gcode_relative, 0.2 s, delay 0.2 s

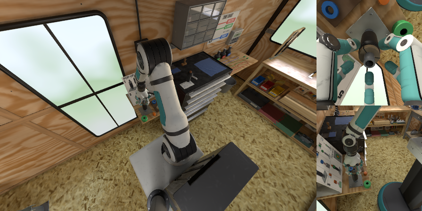R 557 -69 153, 0 0 -100, 11 99 0, 59, tips 0 -37 146, 36 -11 147, 22 30 147, -22 30 147, -36 -12 147. Camera 3 146 912, 48 -32 -82, -55 -83 0

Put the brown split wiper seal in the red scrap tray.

G91 G1 X0.4 Y-0.5 Z-5.1 A0.0 B0.0 C0.0 S45.2
M100 (thumb) 0.0 2.6 0.0
M100 (index) -2.9 1.5 0.0
M100 (middle) -1.7 -2.3 0.0
M100 (ring) 1.7 -2.4 0.0
M100 (little) 5.0 1.7 0.0
